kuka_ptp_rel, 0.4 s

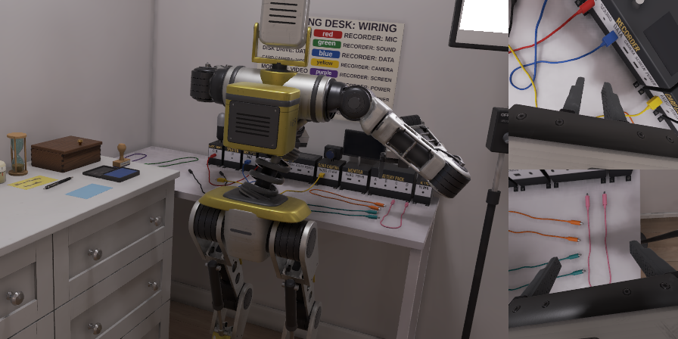R joints -9 58 6 132 52 -81 23, 384 -321 882, 46 8 -88, 17 -99 0, 110. L joints 88 20 -108 92 64 -82 119, 501 107 846, 33 27 -91, 64 -77 0, 29. Torso joints 391. Base. Camera -1416 -510 1346, 90 35 -26, 38 -92 8

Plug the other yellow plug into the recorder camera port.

R: PTP_REL {A1 0.32, A2 0.23, A3 0.20, A4 0.18, A5 0.45, A6 -0.40, A7 0.17}
L: PTP_REL {A1 -0.08, A2 6.49, A3 0.09, A4 4.23, A5 2.23, A6 -5.07, A7 12.54}
SET_torso({t1 -2.9})
